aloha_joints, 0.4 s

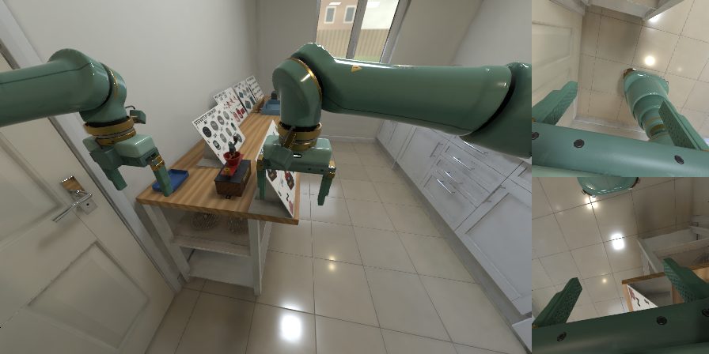R joints 116 6 -91 86 -107 113 -140, 422 36 1178, 0 0 -100, -6 100 0, 110. L joints 148 72 -126 116 150 -119 85, 375 365 1172, 0 0 -100, 6 -100 0, 110. Torso joints 374. Base. Head 14 36. Camera 139 21 1427, 79 19 -59, 24 -97 0
[2.575, 1.252, -2.198, 2.032, 2.615, -2.075, 1.477, 1.00, 2.025, 0.098, -1.590, 1.497, -1.859, 1.972, -2.446, 1.00, 0.374, 0.000, 0.000, 0.000, 0.241, 0.628]

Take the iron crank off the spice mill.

[2.578, 1.255, -2.198, 2.034, 2.616, -2.077, 1.478, 1.00, 2.025, 0.097, -1.589, 1.499, -1.859, 1.972, -2.444, 1.00, 0.374, 0.046, 0.001, 0.060, 0.241, 0.628]
